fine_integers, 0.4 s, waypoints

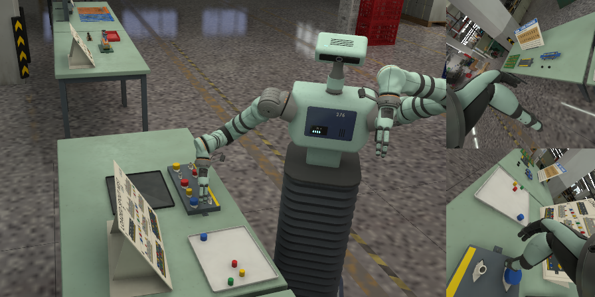R 313 -448 82, -1 0 -100, 99 16 -1, 52, tips 13 7 104, 18 72 105, 4 72 105. L 523 120 484, 0 0 -100, -100 0 0, 81, tips 13 10 103, 18 -89 104, 3 -90 105. Base. Camera 1806 -103 1056, -88 -16 -44, -20 98 4
31267,-44753,8236,-20299,-23895,127,5194,1260,726,10419,1781,7196,10508,372,7163,10512,52297,12035,48364,-22203,22193,43,8060,1268,1031,10332,1784,-8904,10426,346,-8954,10525,0,0,0

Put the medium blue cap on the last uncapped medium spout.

45798,-40835,6961,-24491,-19697,128,5144,1266,735,10421,1801,7212,10532,371,7105,10525,52288,12047,48405,-22199,22195,25,8060,1268,1031,10332,1784,-8904,10426,346,-8954,10524,7,0,2
